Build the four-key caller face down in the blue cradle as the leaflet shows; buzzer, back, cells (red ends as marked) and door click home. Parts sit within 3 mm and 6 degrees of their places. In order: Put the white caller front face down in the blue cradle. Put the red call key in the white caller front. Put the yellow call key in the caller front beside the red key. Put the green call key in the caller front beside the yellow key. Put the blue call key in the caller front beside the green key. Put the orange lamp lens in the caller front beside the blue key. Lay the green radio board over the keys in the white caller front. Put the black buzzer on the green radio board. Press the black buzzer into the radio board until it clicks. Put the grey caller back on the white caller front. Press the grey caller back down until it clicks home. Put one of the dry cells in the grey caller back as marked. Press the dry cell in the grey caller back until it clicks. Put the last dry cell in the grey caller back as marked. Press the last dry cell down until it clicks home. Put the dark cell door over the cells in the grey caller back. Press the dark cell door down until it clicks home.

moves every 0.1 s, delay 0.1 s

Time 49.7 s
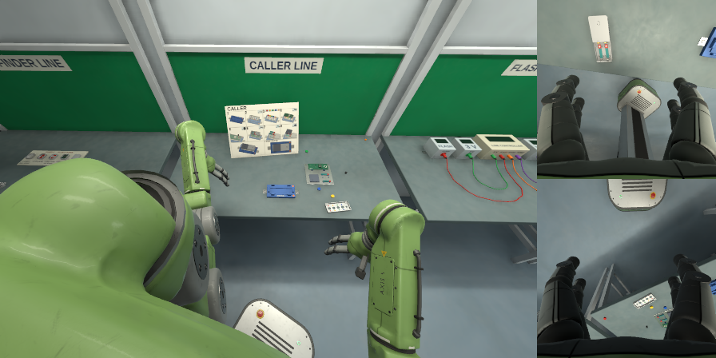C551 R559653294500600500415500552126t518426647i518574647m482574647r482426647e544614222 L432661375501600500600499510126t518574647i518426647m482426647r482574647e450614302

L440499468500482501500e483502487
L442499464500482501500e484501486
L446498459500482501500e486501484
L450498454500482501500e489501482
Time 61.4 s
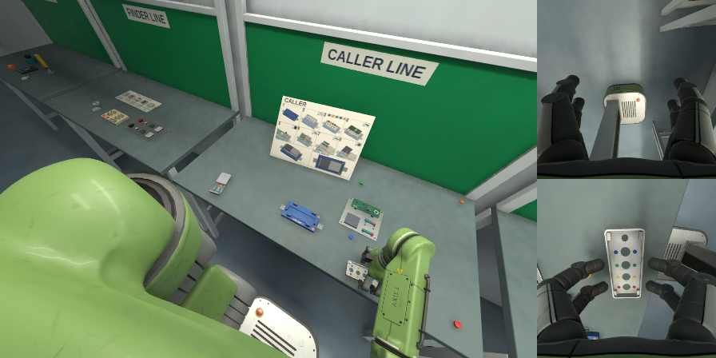C551 R578678289500600499460499409055t518464636i518536636m482536636r482464636e545623221 L372660316500600500561500579126t518574647i518426647m482426647r482574647e437615280

R500510499
R500506499
hold
R501501499
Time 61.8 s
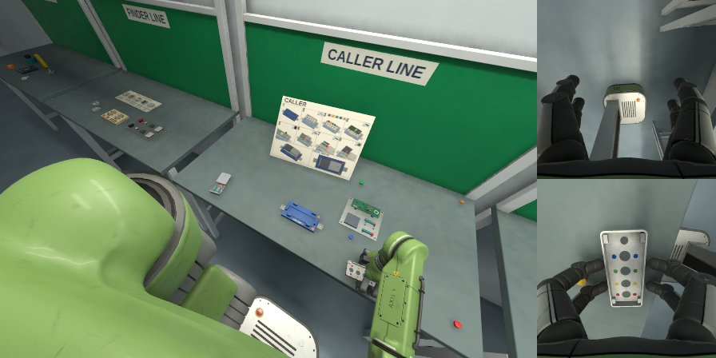C551 R578682289500600500460500409055t518464636i518536636m482536636r482464636e545625220 L372660316500600500561500579126t518574647i518426647m482426647r482574647e437615280

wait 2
Rt500502497i500498496m500498496r500502496
Rt500505495i500496495m500496495r500504495
Ri500495495m500495495r500505495
Rt500502499i500500499m500500499r500500499
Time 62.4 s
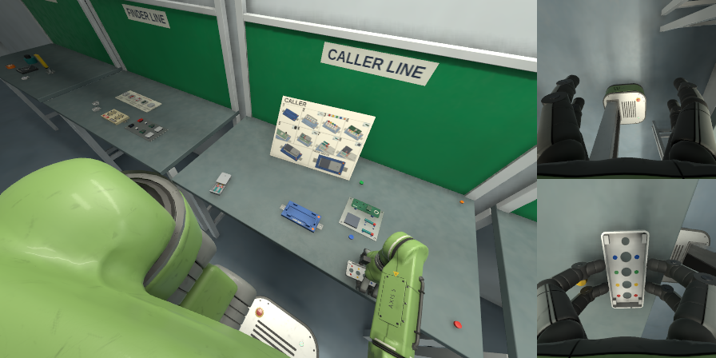C551 R578683289500600500460500409050t518467633i518533632m482533632r482467632e545625220 L372660316500600500561500579126t518574647i518426647m482426647r482574647e437615280

Rt500501503i500495500m500495500r500504500
Rt500505502i500490499m500490499r500510499
R500498500t500508499i500485496m500485496r500514496
R500490500t500509497i500487496m500487496r500514496
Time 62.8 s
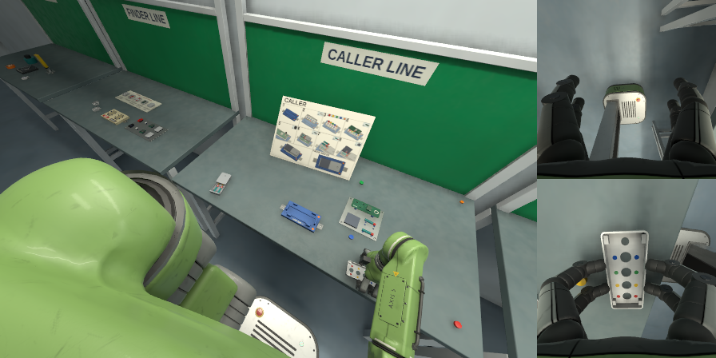C551 R578683289500600500460500409048t518467635i518531632m482531632r482468632e545625220 L372660316500600500561500579126t518574647i518426647m482426647r482574647e437615280

R499481501
R491473509500501500500
R482469520t500508496i500489495m500489495r500514493
R473474531500502501500
